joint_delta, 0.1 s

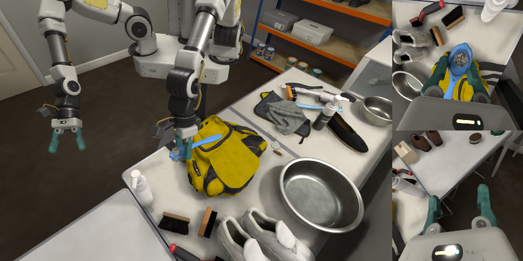R joints 67 57 53 113 -26 -13 -34, 568 -273 177, 82 22 -53, 26 -97 0, 72. L joints -6 31 7 94 -15 38 -28, 559 94 233, 31 4 -95, -72 -64 -26, 32. Torso joints 625. Camera 879 167 703, -65 -8 -76, -14 99 2

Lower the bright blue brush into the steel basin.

R500499500500501500500501 L572486503527514477423490
